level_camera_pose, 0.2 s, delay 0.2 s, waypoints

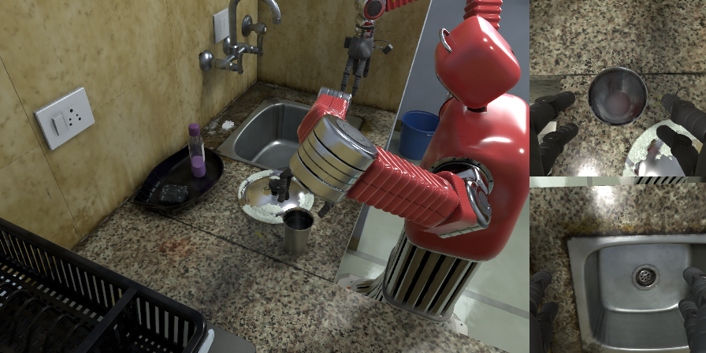R 307 547 1122, 0 100 0, -42 0 -91, 126, tips 18 -74 147, 18 74 147, -18 74 147, -18 -74 147. L 108 621 630, -23 86 -46, -89 1 45, 85, tips 18 50 147, 18 -50 147, -18 -50 147, -18 50 146. Camera 1607, 2 65 76, 100 -3 0
R577637530500600500458500409126t500500500i500500500m500500500r500500500 L527655407477586454411501545085t500500500i500500500m500500500r500500500

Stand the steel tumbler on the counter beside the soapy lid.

L529637412477586454411501546086
